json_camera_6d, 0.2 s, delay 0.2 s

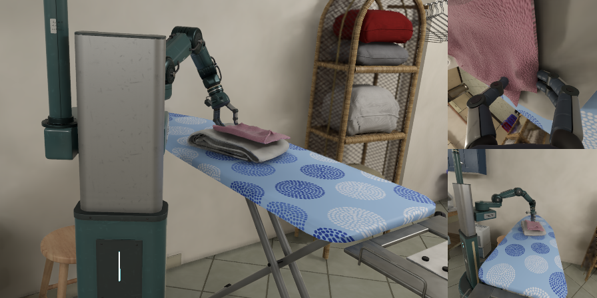R 21 -94 1737, 38 92 2, -79 31 53, 43, tips 0 -29 122, 10 28 123, -10 28 123. Camera 1385, 6 -96 -29
{"arm": {"position": [0.021, -0.094, 1.737], "rotation": [-0.487, 0.217, -0.846, -0.786, 0.314, 0.533], "gripper": 0.043, "thumb": [0.000, -0.029, 0.122], "index": [0.010, 0.028, 0.123], "middle": [-0.010, 0.028, 0.123]}}

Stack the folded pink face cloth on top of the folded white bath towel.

{"arm": {"position": [0.026, -0.101, 1.732], "rotation": [-0.487, 0.218, -0.846, -0.785, 0.316, 0.533], "gripper": 0.042, "thumb": [0.000, -0.029, 0.122], "index": [0.010, 0.028, 0.123], "middle": [-0.010, 0.028, 0.124]}}
